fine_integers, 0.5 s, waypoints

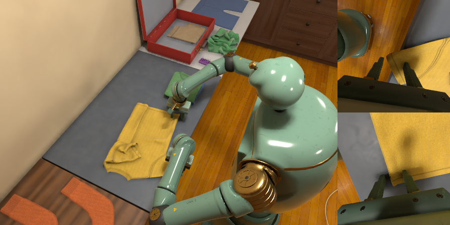R 498 -157 794, 5 1 -100, 99 13 5, 44. L 379 110 791, 12 1 -99, 99 11 12, 50. Base. Camera 181 622 1862, 27 -57 -78, -90 -44 1
49763,-15707,79354,20512,23409,607,4397,37864,10983,79098,20359,22857,1324,5039,0,0,0

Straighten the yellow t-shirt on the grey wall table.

50612,-15609,78988,20441,23363,674,2866,38764,11076,78813,20423,22922,1185,3401,2,-1,1
